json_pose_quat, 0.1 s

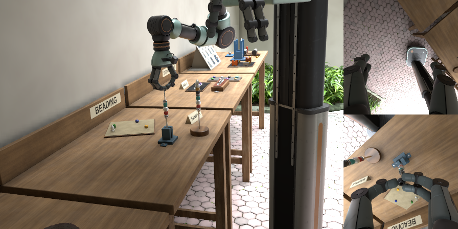R 268 -283 204, 0 0 -100, 97 25 0, 6, tips 0 -14 129, 12 10 130, -12 10 130. L 411 362 448, 0 0 -100, 0 -100 0, 126, tips 0 75 145, 12 -74 147, -12 -74 147. Base. Camera 819 946 501, -41 -87 -28, -90 44 -7
{"right": {"position": [0.268, -0.283, 0.204], "rotation": [0.001, -0.614, -0.789, 0.001], "gripper": 0.006, "thumb": [0.000, -0.014, 0.129], "index": [0.012, 0.010, 0.130], "middle": [-0.012, 0.010, 0.130]}, "left": {"position": [0.411, 0.362, 0.448], "rotation": [0.000, 1.000, 0.000, -0.001], "gripper": 0.126, "thumb": [0.000, 0.075, 0.145], "index": [0.012, -0.074, 0.147], "middle": [-0.012, -0.074, 0.147]}, "base": [0.000, 0.000, 0.000]}

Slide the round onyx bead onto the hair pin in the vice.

{"right": {"position": [0.268, -0.282, 0.196], "rotation": [0.000, -0.614, -0.790, 0.001], "gripper": 0.000, "thumb": [0.000, -0.011, 0.128], "index": [0.012, 0.006, 0.129], "middle": [-0.012, 0.007, 0.128]}}
